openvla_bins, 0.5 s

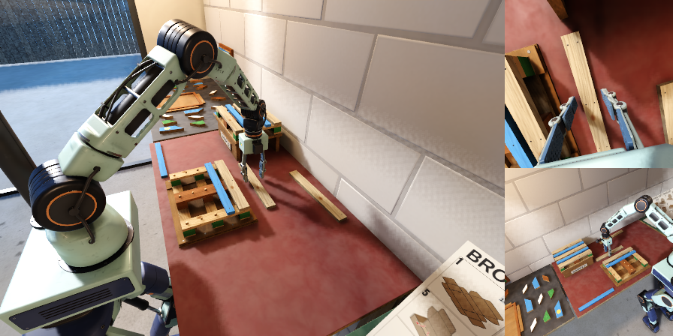R 5 27 977, 1 81 58, 92 -23 31, 58. Base. Camera 630, -1 -81 -59

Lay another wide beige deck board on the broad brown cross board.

128 134 133 129 127 129 106 128 128 128
